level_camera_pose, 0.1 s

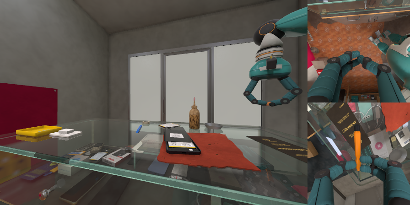R 366 12 330, -2 100 -1, -76 -1 65, 6, tips 0 -13 130, 12 10 130, -12 9 130. L -321 -97 45, 0 100 -1, 93 0 -38, 0, tips 0 5 144, 12 -5 146, -12 -4 146. Base. Head -22 0. Camera 114, 0 0 100, 100 0 0
R592503332498600499424499565006t500500500i500500500m500500500 L420476261500600499593500462000t500500500i500500500m500500500 B500500500 E500500

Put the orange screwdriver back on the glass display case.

R596506340499600500418499557000t500507496i500494497m500495498 Lm500500499
